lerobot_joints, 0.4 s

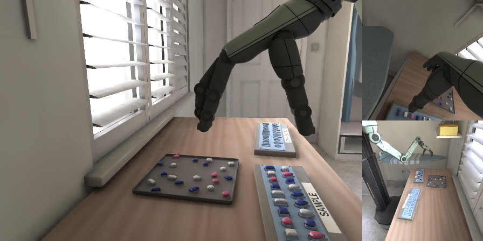R joints -51 37 94 -29 -104 37, 554 452 244, 0 0 -100, 100 0 0, 115, tips 19 -13 148, 27 125 149, 5 126 150, -16 126 145. Torso joints 628. Base. Camera 534 831 333, 31 -93 -22, -95 -31 -3
{"j1.pos": -50.9, "j2.pos": 36.7, "j3.pos": 94.1, "j4.pos": -28.7, "j5.pos": -103.5, "j6.pos": 37.2, "grip.pos": 100, "thumb_x.pos": 19.3, "thumb_y.pos": -12.8, "thumb_z.pos": 147.5, "index_x.pos": 27.3, "index_y.pos": 125.1, "index_z.pos": 149.1, "middle_x.pos": 5.1, "middle_y.pos": 125.7, "middle_z.pos": 149.9, "ring_x.pos": -16.3, "ring_y.pos": 126.1, "ring_z.pos": 145.5, "t1.pos": 628.0, "forward.pos": 0.0, "left.pos": 0.0, "turn_left.pos": 0.0}

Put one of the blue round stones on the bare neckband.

{"j1.pos": -50.9, "j2.pos": 36.7, "j3.pos": 94.2, "j4.pos": -28.7, "j5.pos": -103.6, "j6.pos": 37.1, "grip.pos": 100, "thumb_x.pos": 19.3, "thumb_y.pos": -12.8, "thumb_z.pos": 147.6, "index_x.pos": 27.3, "index_y.pos": 125.1, "index_z.pos": 149.1, "middle_x.pos": 5.1, "middle_y.pos": 125.7, "middle_z.pos": 149.9, "ring_x.pos": -16.3, "ring_y.pos": 126.1, "ring_z.pos": 145.5, "t1.pos": 583.4, "forward.pos": -0.2, "left.pos": 0.0, "turn_left.pos": 0.0}
